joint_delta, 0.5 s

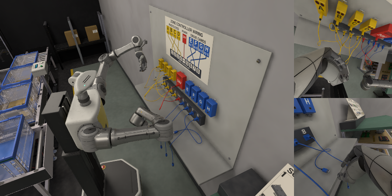R joints 87 21 -93 117 -137 115 15, 512 -5 839, 64 27 -72, 38 -92 0, 10, tips 15 32 134, 17 69 135, 7 47 80, -11 43 71. L joints 28 97 -5 88 -49 102 -100, 440 403 1171, -24 -89 -38, -38 -27 88, 21, tips 16 -32 134, 25 -69 136, 6 -70 135, -11 -70 131. Torso joints 630. Base. Camera 365 -898 1856, 5 80 -60, 99 -14 -10

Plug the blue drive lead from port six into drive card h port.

R584457426333597377518499t500500500i499500500m500500500r500500500 L523501488494502508506501t500500500i499500500m500500500r500499500 T492 B500500500
